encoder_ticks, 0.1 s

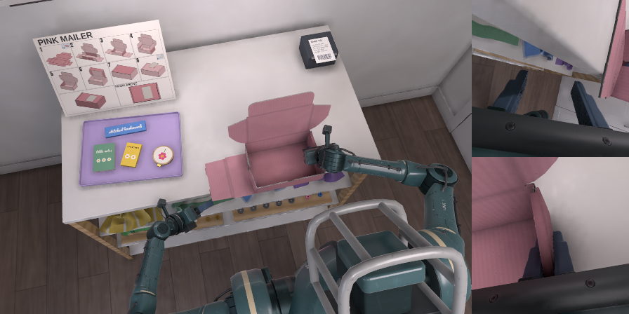R joints 60 36 -77 107 32 -79 70, 527 -123 827, 58 0 -81, 0 -100 0, 10. L joints -1 62 -23 95 117 -42 -7, 426 291 750, 41 -72 -56, -1 -62 79, 60. Torso joints 345. Base. Camera 24 242 2032, 40 -7 -91, -22 -98 -2
2728,2455,1176,3270,2412,1144,2850,10,2036,2758,1791,3134,3383,1566,1963,60,345,0,0,2048

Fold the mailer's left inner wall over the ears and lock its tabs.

2715,2452,1165,3254,2396,1162,2853,9,2069,2755,1755,3171,3330,1594,2035,60,343,0,0,2048
